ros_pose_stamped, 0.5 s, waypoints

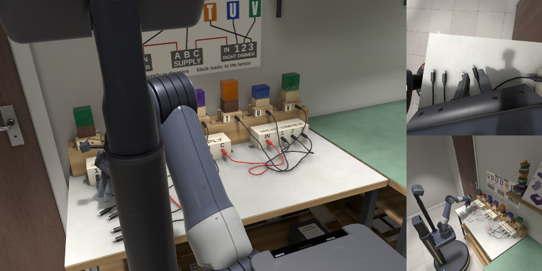R 526 214 61, -16 39 -91, 92 40 1, 24. Base. Camera -335 176 621, 86 -27 -43, -33 -94 -5
pose: {position: {x: 0.5258, y: 0.2144, z: 0.0609}, orientation: {x: -0.536, y: -0.816, z: -0.121, w: 0.179}}
gripper: {position: 0.0236}
base: {forward: 0.0000, left: 0.0000, turn_left: 0.000}

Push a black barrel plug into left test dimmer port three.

pose: {position: {x: 0.5246, y: 0.2192, z: 0.0193}, orientation: {x: -0.519, y: -0.827, z: -0.116, w: 0.182}}
gripper: {position: 0.0000}
